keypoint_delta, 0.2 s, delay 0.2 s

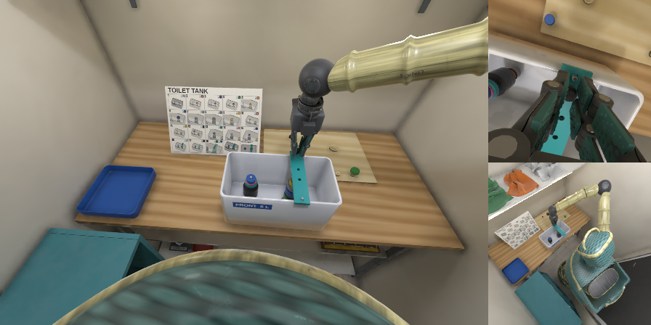R 175 461 465, 0 100 0, 100 0 -8, 14. Base. Camera 702, 0 75 66, 100 0 0

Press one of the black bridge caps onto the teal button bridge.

R504505509506500499494500500 B500500500
